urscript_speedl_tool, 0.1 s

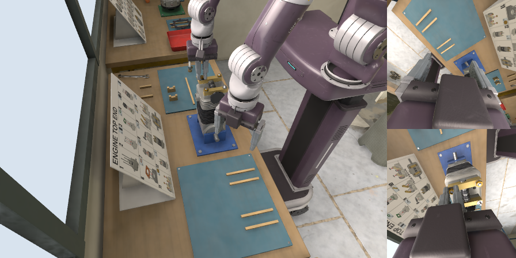R 18 515 710, 0 100 0, 99 0 11, 12. L 104 505 419, 0 100 0, -83 0 56, 94. Base. Camera 787, -2 75 66, 100 2 0

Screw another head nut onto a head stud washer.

speedl(in_tool([0.000, 0.000, 0.000, 0.00, 0.02, 1.67]), a=5) # right
rq_move(234) # right
speedl(in_tool([0.000, 0.000, 0.000, 0.00, 0.00, 0.00]), a=5) # left
rq_move(0) # left
set_base([0.000, 0.000, 0.00])
